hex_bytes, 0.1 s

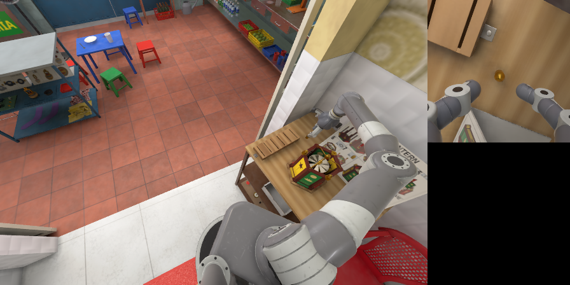R 603 843 584, -8 99 12, 64 -3 77, 44, tips 0 -35 176, 30 118 163, 0 33 178, -30 122 159. Base. Camera 926, 0 86 51, 100 1 0

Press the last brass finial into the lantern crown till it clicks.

7F1801867800800800B50800800800800800800800800800800800800800800800
